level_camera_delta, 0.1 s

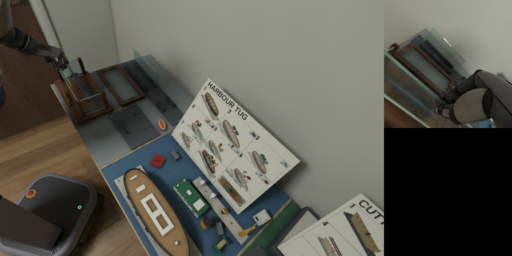R -427 571 657, 4 100 6, 87 -6 49, 0, tips 13 33 105, 20 43 106, 5 45 105, -9 34 49. Base. Camera 1565, 12 80 59, 99 -15 0

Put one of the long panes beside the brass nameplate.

R498506503499500498500t504516494i499495498m500494497r500500500 B500500500
